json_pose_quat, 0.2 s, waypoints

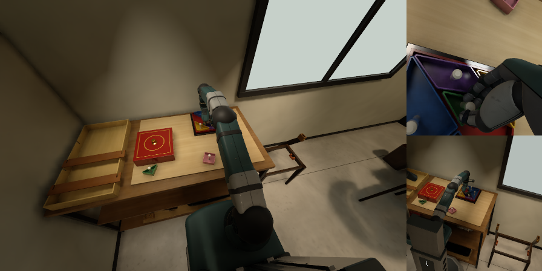R 719 -38 71, 41 -29 -86, -77 39 -50, 12, tips 15 33 124, 23 59 126, 7 59 125. Base. Camera 16 156 731, 64 -14 -75, -22 -98 0
{"arm": {"position": [0.719, -0.038, 0.071], "rotation": [0.105, -0.497, 0.827, -0.240], "gripper": 0.012, "thumb": [0.015, 0.033, 0.124], "index": [0.023, 0.059, 0.126], "middle": [0.007, 0.059, 0.125]}, "base": [0.000, 0.000, 0.000]}

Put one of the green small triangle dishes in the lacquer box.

{"arm": {"position": [0.719, -0.039, 0.070], "rotation": [0.104, -0.497, 0.827, -0.241], "gripper": 0.010, "thumb": [0.015, 0.034, 0.124]}}
